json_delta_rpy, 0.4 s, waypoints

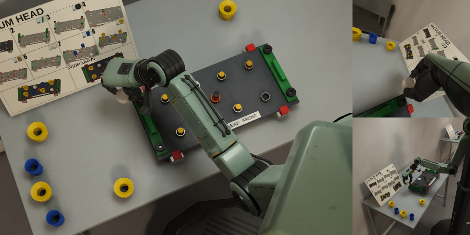R 262 502 973, 0 1 -100, -4 100 1, 19, tips 20 29 149, 20 79 150, 8 54 76, -13 52 68. Base. Camera -149 164 2245, 30 13 -94, 41 -91 1

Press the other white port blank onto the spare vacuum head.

{"arm": {"position": {"x": 69.7, "y": -133.0, "z": 5.6}, "rotation": {"roll": -0.6, "pitch": 0.2, "yaw": -2.1}, "grip": 0.03, "thumb": {"thumb_x": 3.0, "thumb_y": 28.4, "thumb_z": -8.1}, "index": {"index_x": 4.4, "index_y": -27.0, "index_z": -9.2}, "middle": {"middle_x": 0.0, "middle_y": -0.4, "middle_z": 0.2}, "ring": {"ring_x": 0.0, "ring_y": 0.1, "ring_z": 0.0}}}
